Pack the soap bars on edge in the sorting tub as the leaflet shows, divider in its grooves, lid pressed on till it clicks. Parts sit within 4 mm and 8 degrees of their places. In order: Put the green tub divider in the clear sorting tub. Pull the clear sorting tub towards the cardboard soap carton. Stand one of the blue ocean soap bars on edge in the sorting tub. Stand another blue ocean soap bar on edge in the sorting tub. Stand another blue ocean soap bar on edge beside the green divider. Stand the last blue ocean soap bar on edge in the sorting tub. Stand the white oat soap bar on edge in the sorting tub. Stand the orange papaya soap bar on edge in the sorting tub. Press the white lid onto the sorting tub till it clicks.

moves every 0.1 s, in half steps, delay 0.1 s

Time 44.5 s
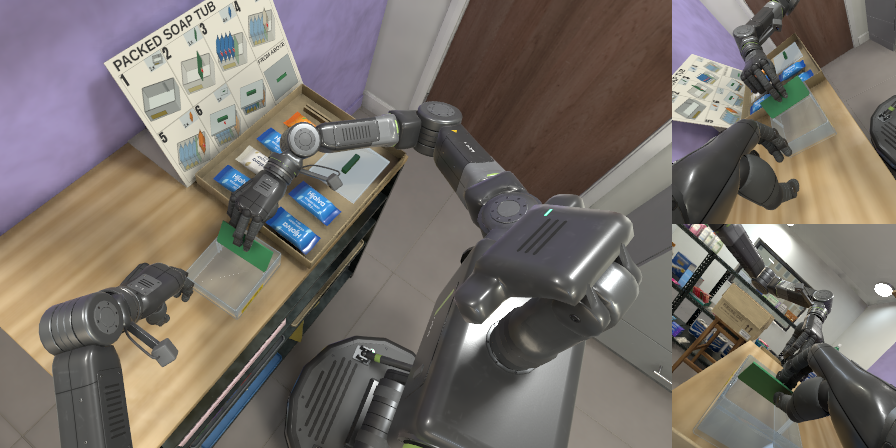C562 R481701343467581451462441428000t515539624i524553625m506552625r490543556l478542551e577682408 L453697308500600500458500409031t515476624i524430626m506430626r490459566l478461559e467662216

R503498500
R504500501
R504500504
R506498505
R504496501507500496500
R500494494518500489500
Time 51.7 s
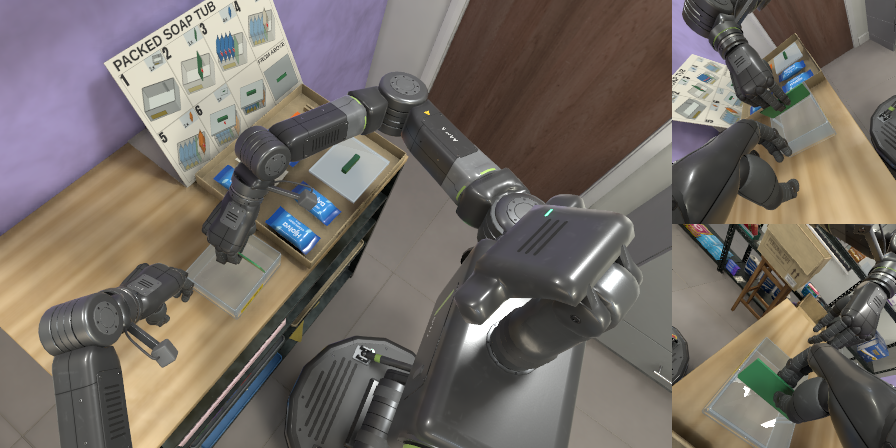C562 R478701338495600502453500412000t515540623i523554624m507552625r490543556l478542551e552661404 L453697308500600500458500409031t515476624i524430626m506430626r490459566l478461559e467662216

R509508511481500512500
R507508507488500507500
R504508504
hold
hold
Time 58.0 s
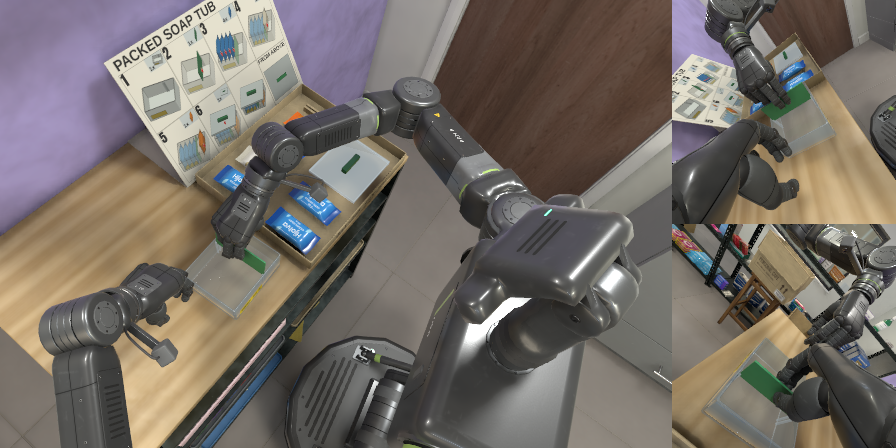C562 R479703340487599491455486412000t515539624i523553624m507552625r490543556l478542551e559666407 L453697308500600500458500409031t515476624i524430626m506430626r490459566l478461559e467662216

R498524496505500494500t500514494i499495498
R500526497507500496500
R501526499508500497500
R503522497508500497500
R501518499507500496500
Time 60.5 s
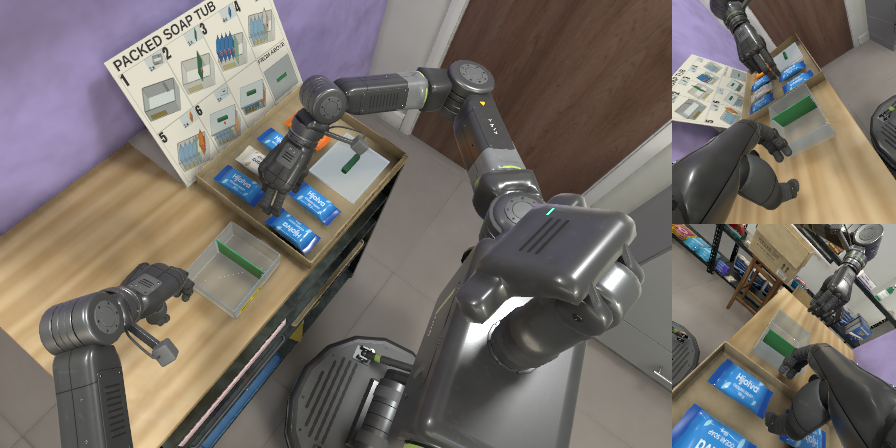C562 R500699370497600498443497418055t515512624i524582625m507582625r490541565l479539559e586659415 L454697308500600500458500409031t515476624i524430626m506430626r490459566l478461559e467662216

R547528566
R531544543500506497500
R516546518
R506538505
R501522499
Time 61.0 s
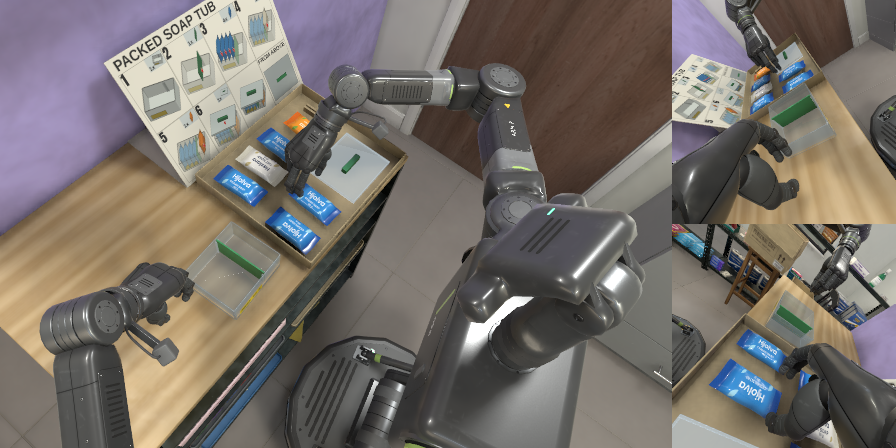C562 R510707385498600497437496422055t515512624i524582625m507582625r490540566l479539559e600659415 L454697308500600500458500409031t515476624i524430626m506430626r490459566l478461559e467662216

hold
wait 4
R500496497
hold
hold
hold
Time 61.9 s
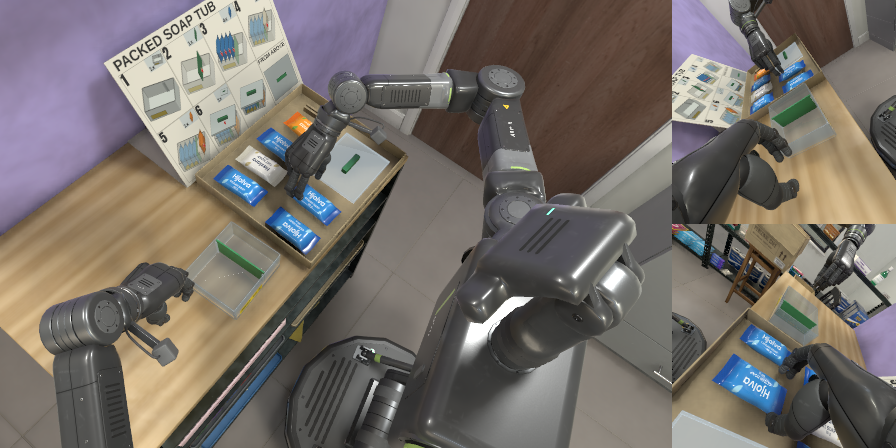C562 R510710385498600497437497422055t515512624i524582625m507582625r490540566l479539559e601660415 L454697308500600500458500409031t515476624i524430626m506430626r490459566l478461559e467662216

R500502497 L500494497
R498508496 L500488497
R500520494 L503480500501500499500
R500526494 L506476503504500496500
R500530494 L509476505508502494500
R500530494501500501500t500503500i500497500m500497500 L511476505511502494500
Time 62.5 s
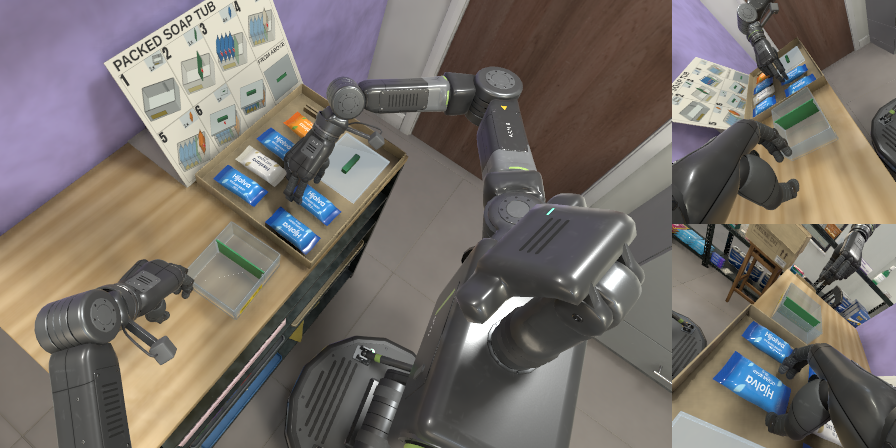C562 R510714384498600497437497422055t515512624i524582625m507582625r490540566l479539559e600661415 L454693309502600502459502409031t515476624i524430626m506430626r490459566l478461559e467661217

R500524494t500505500i500495500m500495500 L514480508515504492500
R501516496t500505500 L517484511518504489500
R500506497t500499500i500499500m500495500 L519488515521504487500
Rt501504500m499499500 L519490515521504487500
Rt501511499i500496500m499496499r500501498l500500498 L517488514521504489500
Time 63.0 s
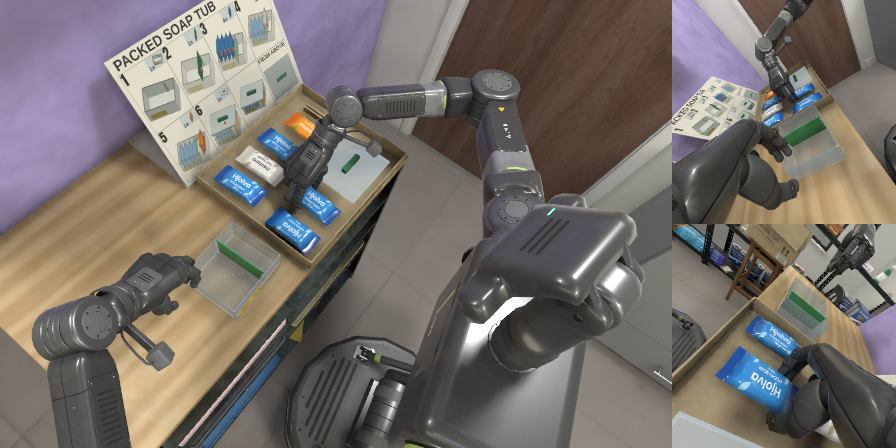C562 R510718384498600498437497422050t515514624i524579625m507578625r490540566l479539559e600663415 L458690313510598515457518412031t515476624i524430626m506430626r490459566l478461559e467664216

Rt501519498i499493500m499494499r500500497l501500497 L519488515521504489500e504518496
Ri499492499m500493498 L519488515519504488500e504518496
Rt501518497i499491499m500491498r500500497l501501497e499492501 L519490515521504487500e504522498
Rr500500497 L517490514521506487500
Rl500500498 L517490514521506487500
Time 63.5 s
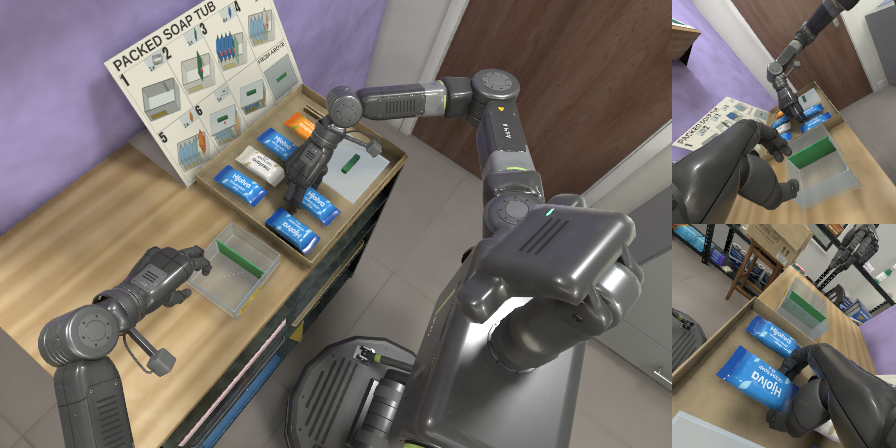C562 R510719384498600498437497422047t515516624i523578625m506578625r490540562l479540556e599662415 L462687317520593531456537418031t515476624i524430626m506430626r490459566l478461559e468669215

Rr500500497l500500498 L519490515521504489500
R503496497 L520490513521504489500
R503484497r500501497l500501498 L520490513519504488500
R500468497 L519490515521504487500
R496444493499500501500 L519490515521504487500
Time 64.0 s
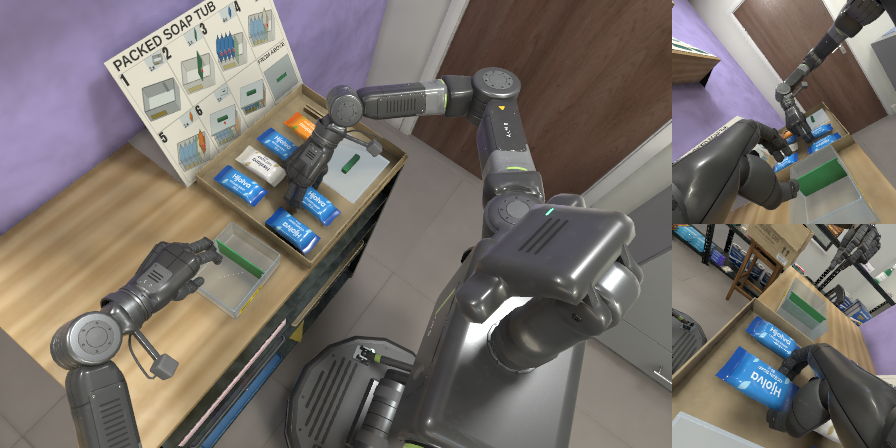C562 R510717384498600498437497422047t515516624i524578625m506578625r490541558l479540553e600661415 L467685322530584545458554427031t515476624i524430626m506430626r490459566l478461559e470676216

R490428485494500503500r499501498l500501498 L519490515519504488500
R472426466488500510500 L519490515521504489500
R452434446479498516500 L519492515521506489500
R437446430472496521500r500502499 L519492515521506487500
R428450422470496524500 L519492515521504487500
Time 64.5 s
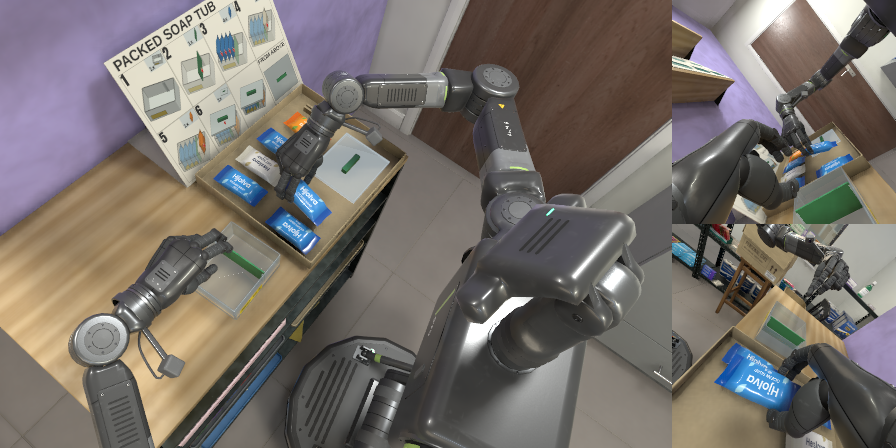C562 R503702376490599488439485423047t515516624i524578625m506578625r490542556l478541551e597660415 L472682326540572557461569439031t515476624i524430626m506430626r490459566l478461559e472684219

R425452419468498525500e446520496 L519490515519504488500e512528514
R427454418468498525500e443522493 L519490512519504488500e512524514
R428454419468498525500 L516490512517504491500
R432458423470498524500 L513494509515502492500
R446466438477498519500 L512496508511502494500
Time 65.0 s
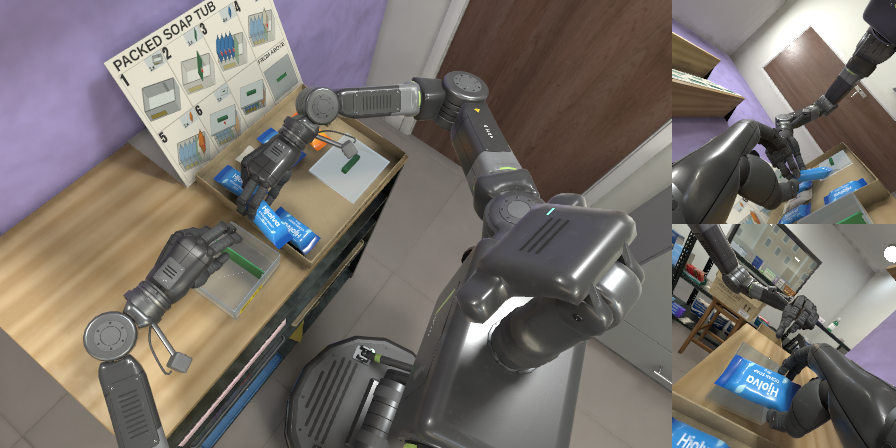C562 R485691356472589463447454429047t515516624i524578625m506578625r490543556l478541551e584665414 L476680331548559565466581452031t515476624i524430626m506430626r490459566l478461559e475690223

R462474456484498515500 L507496504507502496500
R479484475
hold
hold
hold
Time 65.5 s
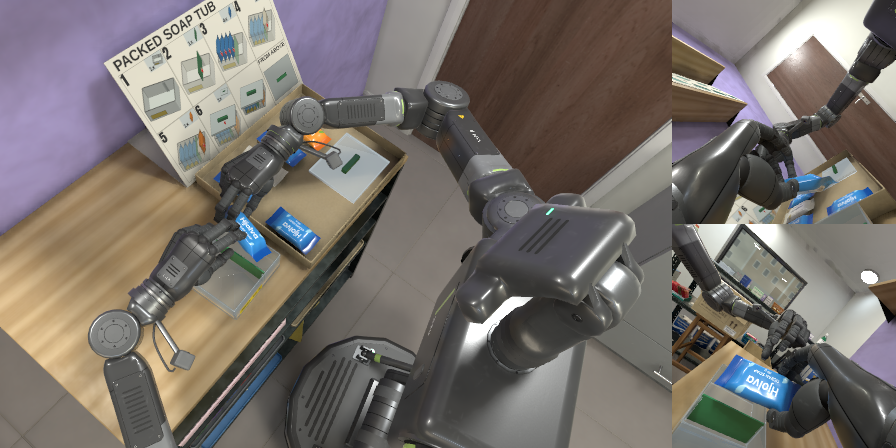C562 R477687349466582454452443434047t515516624i524578625m506578625r490543556l478541551e576671412 L477680332550555567468584456031t515476624i524430626m506430626r490459566l478461559e476693225

Rt500517497
hold
hold
hold
L504502501503502503500
L507508504506506508500
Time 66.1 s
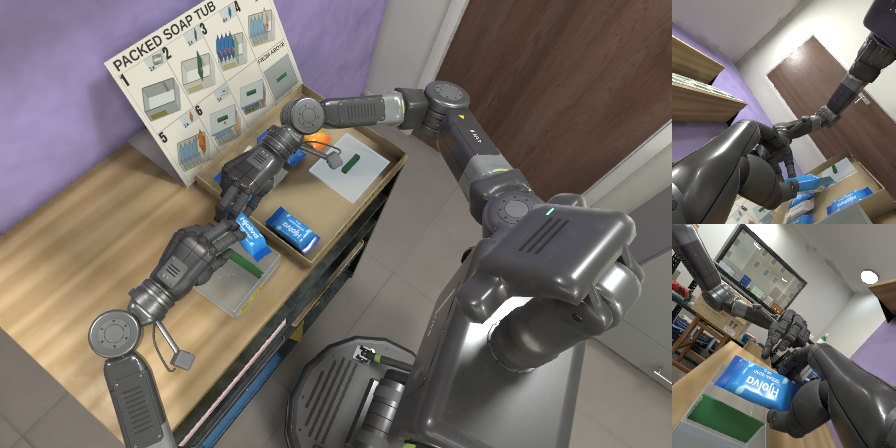C562 R477687349466582454452443434047t514516624i524578625m506578625r490543556l478541551e576671412 L477680332550555567468584456031t515476624i524430626m506430626r490459566l478461559e476693225

L512518511510510515500
L512524517512514519500
L515528519515516522500
L513528518515516522500t500498500i500503500m500504500
L512522514513514518500t500495500i500506500m500506500
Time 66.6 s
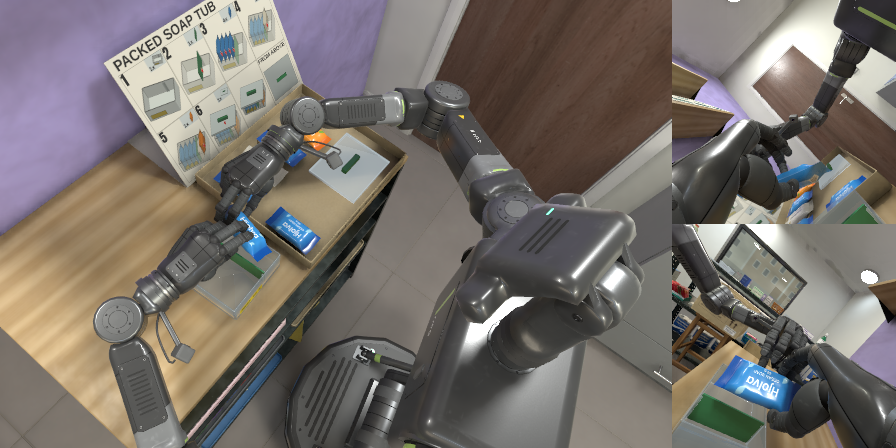C562 R477687349466582454452443434047t514516624i524578625m506578625r490543556l478541551e576671412 L479685335549556567453582467031t515476624i524430626m506430626r490459566l478461559e477694231

L509514508507510512500
L504506504t500496500i500506500m500506500
L503502500502502504500t500496500i500506500m500506500
Lt500501500i500506500m500506500
Lt500499500i500501500m500502499
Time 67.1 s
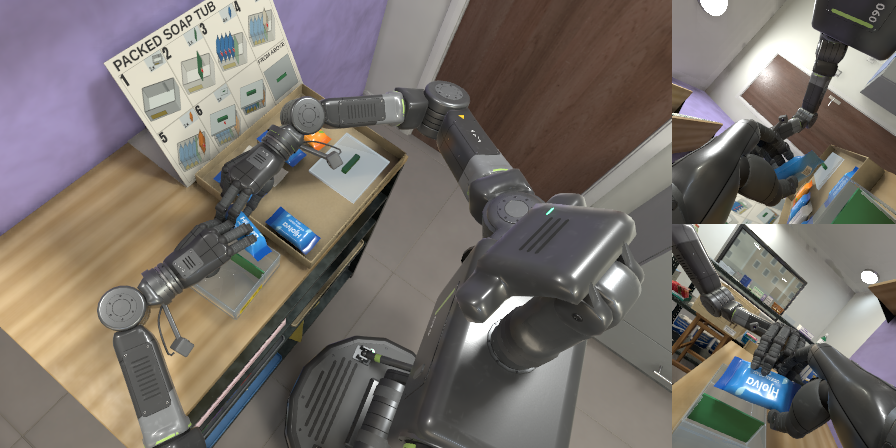C562 R477687349466582454452443434047t513516624i524578625m506578625r490543556l478541551e576671412 L481688337549556567445579474020t515472625i524438626m506438626r490459566l478461559e477695236

Rt503518497 Lt501491498i499503499m500503498r500500499
Lt502483496i499504498m500505497r500500497l501500497
Lt502480494i499508497m500508496
Lt502483495r500500497
Lt502482495i499510497m499510496r500500497l501499497
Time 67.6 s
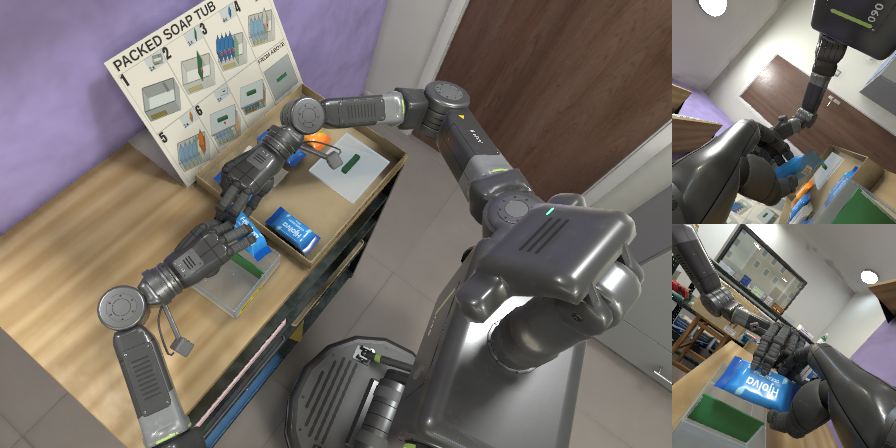C562 R477687349466582454452443434047t514516624i524578625m506578625r490543556l478541551e576671412 L481688337548556567444579474017t515471624i524439626m507439626r490460563l479461557e477695236

Rt501509499i500496500m500496499 L501496496
R501494499t499500500i500499500m500499500 L503494497r500500497
R501490499t500499500i500501500m500501500 L501490499i498509497r500500497l500500498
R501488499t500498500i500502500m500502500 L501490499
R501490499t500499500i500503500m500503500 L500488497
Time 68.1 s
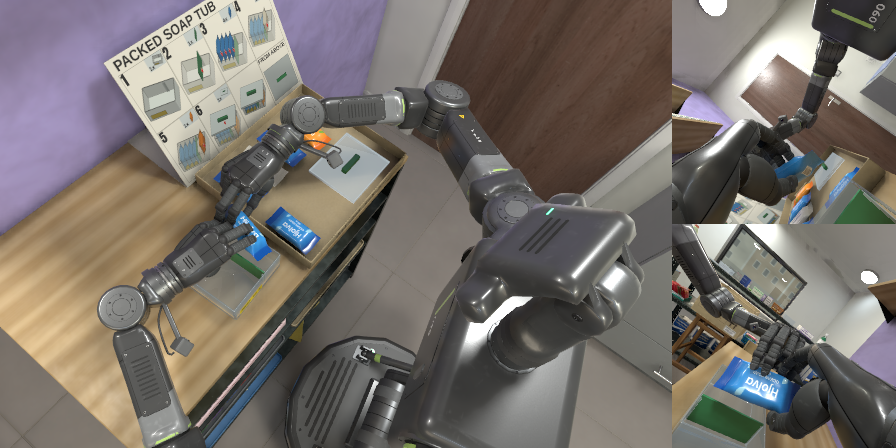C562 R477686349466582454452443434050t514514624i524579625m506579625r490543556l478541551e576670412 L481687337548556567445579474017t515471625i524439626m506439626r490460559l479460553e477695236

R503490497t500498500i500503500m500503500 L501490496t502482494r500499498l500499498
R504488501i500501500m500501500 L497494492
R509482508r500498504l500500502 L492502485499498501500
R514478526503500497500t501499500l500499503 L485508475493496502500r500499499l500499499e491490478
R517480549507500496500r500499504e519476509 L483508471483494506500
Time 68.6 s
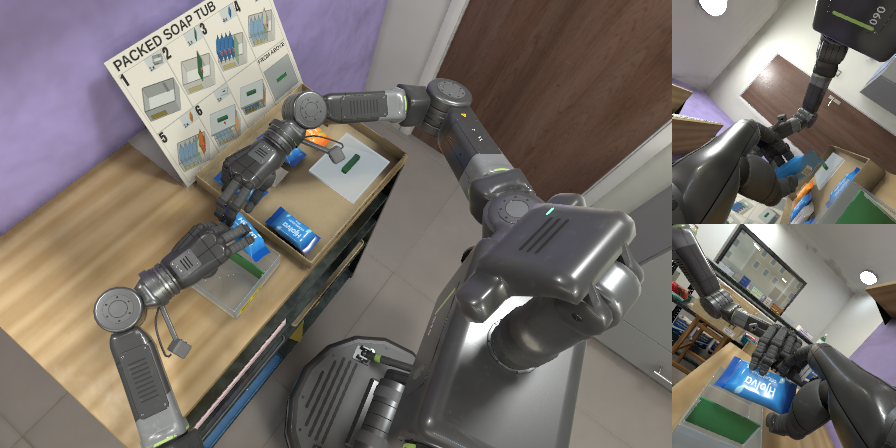C562 R478684350466582454451443434054t514512624i524581625m507582625r490542557l478541552e577669412 L480687336548557567444579473017t515471624i524439626m506439626r490459557l479459551e477694235

R517492573511502491500t501500500r500500504l501497503e522474509 L483502471475492509500
R517510590517502488500i500501500r500500504l501498503e519478506 L486496476466490512500r499499499
R515524599518502484500r500500503l501499503e510484504 L489494482464490513500
R513528603521500484500r500500502e503486503 L492492485462490514500
R512530604521500484500r500500502l500500502e499486501 L492492485462488514500
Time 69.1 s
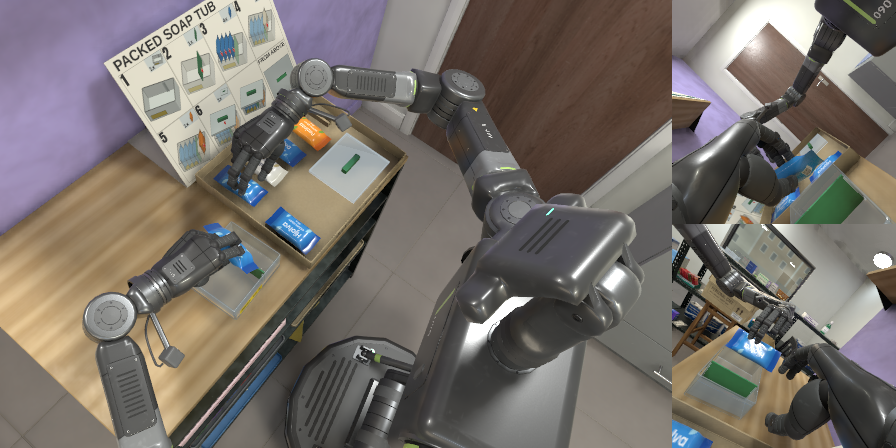C562 R482685370473589464446455429055t515512624i524582625m507582625r490541563l479539556e581665414 L476688330538575554441565452017t515471624i524439626m506439626r490458556l478459551e473686228

R513528603521502484500 L492490485462488514500
R515528601521502484500l500500502 L492492485462488514500
R516528603521502484500r500499501 L492492485462488514500
R513528603522500485500 L492492485461488515500
R513528603522502485500r500499501l500500501 L492492485461488515500
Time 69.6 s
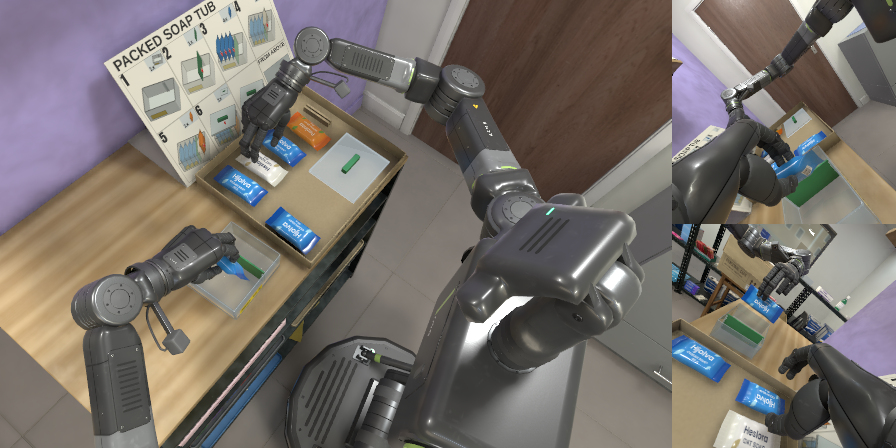C562 R486693396485597480441475424055t515512624i524582625m507582625r490541565l479539559e580662414 L473688326525592530441539429017t515471624i524439626m506439626r490458556l478459551e468673226

R512530599521502484500e472486495 L491494486462488514500
R513534594521502484500 L491496486462488514500
R510540575517500488500 L493502488466490512500
R507552551512500493500 L494514489473492511500
R505554524507500496500 L497524492483494506500
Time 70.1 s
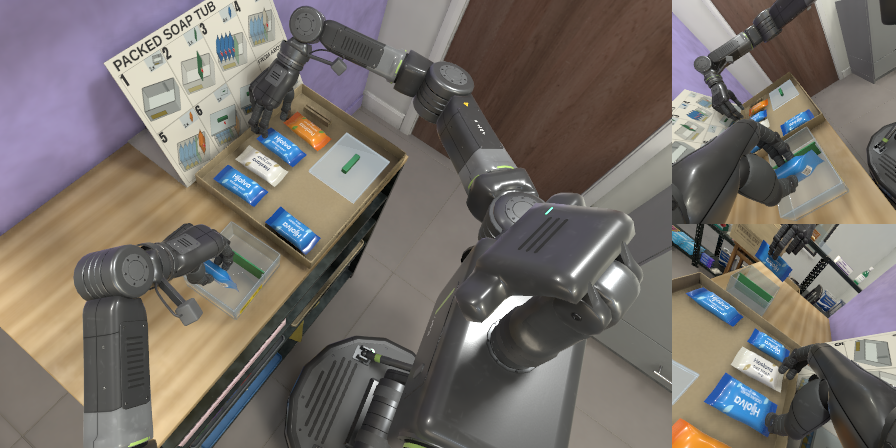C562 R489702419496600494438493422055t515512624i524582625m507582625r490540566l478539560e573660413 L470688323512599503446509416017t515471624i524439626m506439626r490458556l478459551e465661229

R503544508 L500528494t501482495m500509497r500499500e500498503
R500526500 L501520496
R500512497 L501510496
hold
L501498499499500501500
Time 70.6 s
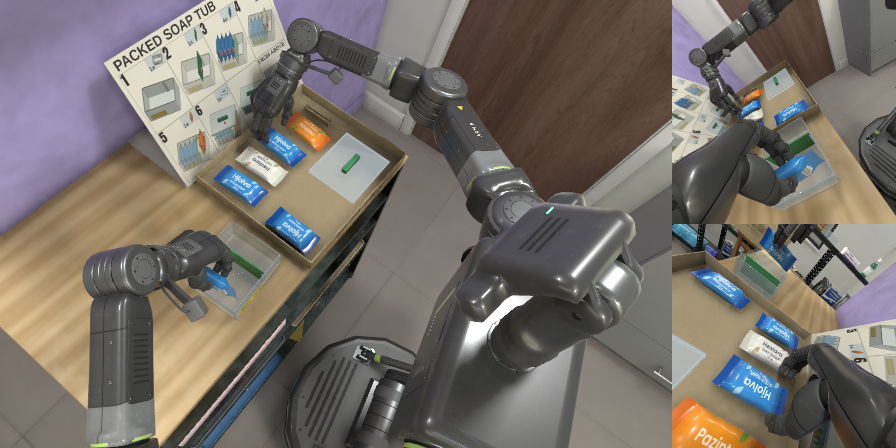C562 R489711421498600496438496421055t515512624i524582625m507582625r490540566l478539560e572663412 L470693322511599497447503415017t515471624i524439626m506439626r490457556l478459551e465660230

L501498499
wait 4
R501496496
hold
hold
hold
R500504497 L503502497503502500500
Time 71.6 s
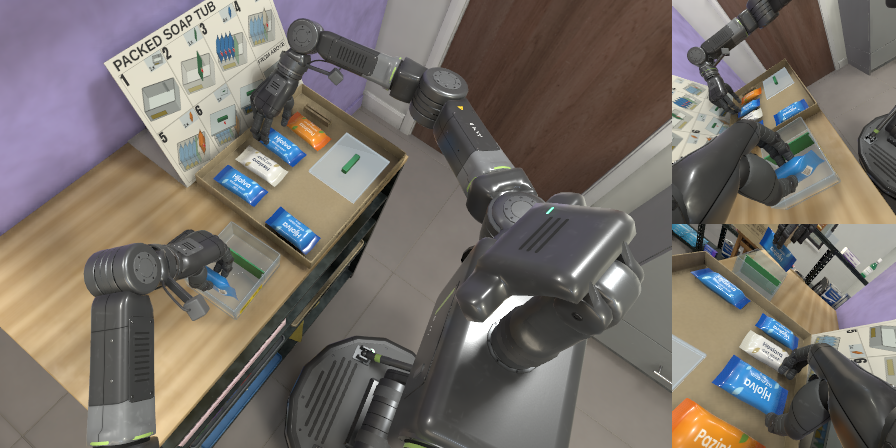C562 R489711421497600496438496422055t515512624i524582625m507582625r490540566l478539560e572663412 L470693322510599497447503415017t515471624i524439626m506439626r490457556l478459551e465660230

R500512497501500499500 L503508497504502501500
R500526497 L503514497504502501500
R500534497t500503500i500497500m500497500 L501512499
R501534496t500505500i500495500m500495500 L500510500
R498524496503500500500i500495500m500495500 L497506500
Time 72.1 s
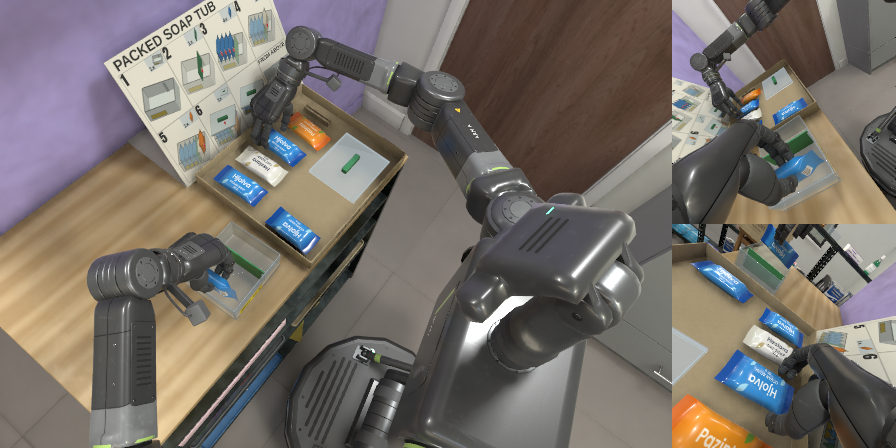C562 R489716421498600497438496421052t515513624i524581625m507580625r490540566l478539560e571665412 L470696322510600499446504416017t515471624i524439626m506439626r490457556l478459551e465662229

Rt500505500i500495500m499500500 L499508499504500504500
R500502497i500498500m500498500 L504512496506500508500
Rt501511499i499496500m500495499r500500498l501501498 L508514494507500512500
Rt501517497i499493499m500491498r500500497 L510514493506500511500
Rt501518497i499492499l501501497
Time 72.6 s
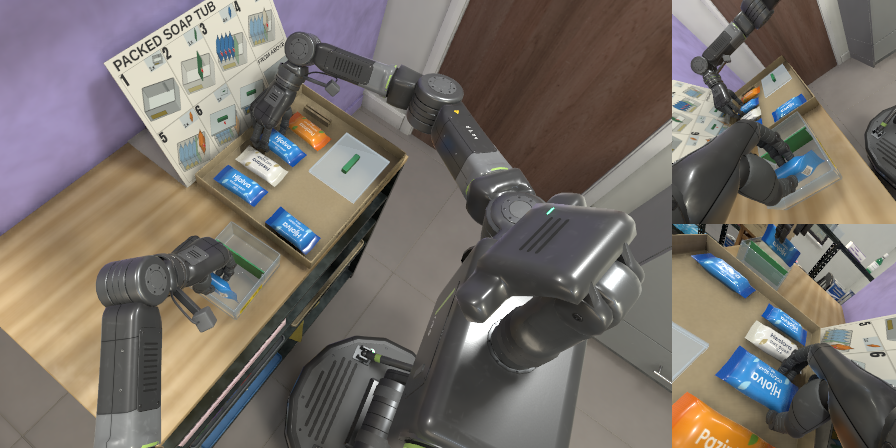C562 R489718421498600498438497421048t515515624i524578625m506578625r490540565l479539559e571666411 L470699322504600502446504416017t515471624i524439626m506439626r490457556l478459551e466664228

Rt501518497i499490499m500490498r500500497l501500497 L504504496
Rr500500497
Rl500500498
Rr500500497l500500498
R503496497 L498504496499500501500
R503490497r500501497l500501498 L497516494496500504500
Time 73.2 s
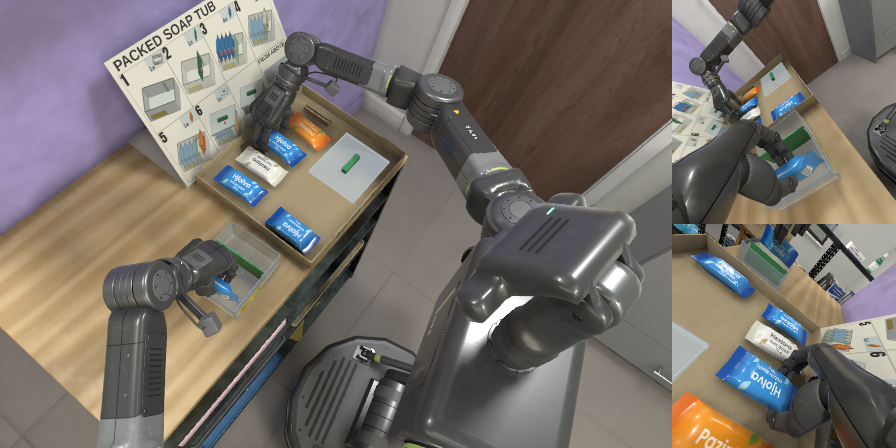C562 R489718421498600498438497421047t515516624i524578626m507577625r490540560l479540555e571666411 L471700322502600503446504416017t515471624i524439626m506439626r490457556l478459551e466665226

R501480499 L497524494493500507500
R500466497 L498522496492500509500
R500458494499500501500r500501498l500501498 L500514497
R500450492e502478504 L503510497497500503500
R499450483497500503500e506480505 L503506497t501491498i499504499m500505498
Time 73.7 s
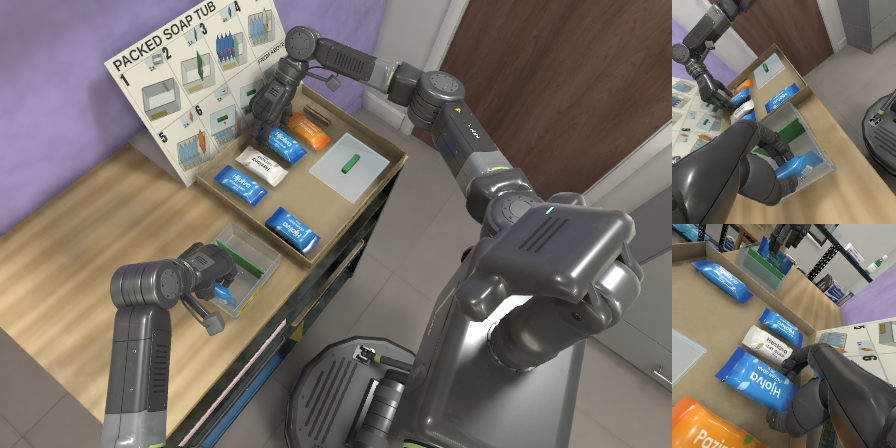C562 R488714421498600498438497421047t515516624i524578626m507578625r490541557l479541552e571665412 L470705321498600498446497416017t515471624i524439626m506439626r490457556l478459551e466665227

R499452472494500503500t501518497r499501499e509484505 Lt499500500i500501500m500501500
R496462458493500504500e513494504 Lt500501500i500499500m500499500
R494470445490500507500e516502504 Lt500501500i500498500m500498500
R492474435489498509500e516502504 L501490499t500501500i500497500m500497500
R492478430486498509500 L501478499t500502500i500497500m500497500
